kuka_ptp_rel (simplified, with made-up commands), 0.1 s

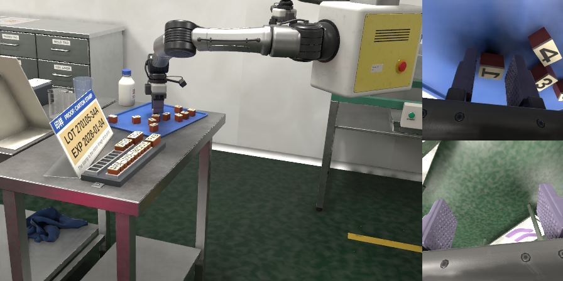R joints 102 27 -89 88 100 -97 62, 561 -108 301, 0 0 -100, 0 -100 0, 94. L joints 90 60 -115 79 95 -65 91, 544 482 38, 0 0 -100, -96 30 0, 35. Torso joints 337. Base. Camera -1077 1242 572, 80 -50 -35, -51 -86 5

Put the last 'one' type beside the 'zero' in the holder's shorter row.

L: PTP_REL {A1 -0.24, A2 0.03, A3 0.25, A4 -0.02, A5 -0.13, A6 -0.02, A7 0.01}
